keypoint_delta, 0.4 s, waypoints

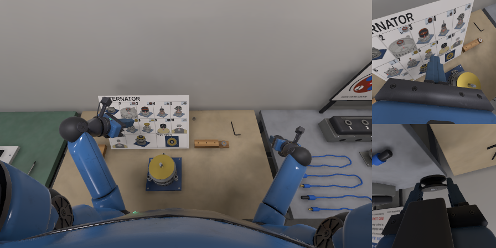R 458 747 378, 19 72 66, -96 0 28, 58. L -231 582 375, 42 71 56, 80 0 -60, 0. Base. Camera 849, 0 84 54, 100 0 0

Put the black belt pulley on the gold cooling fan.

R451483481443499531457499485 L499500500504500496496500502 B500500500
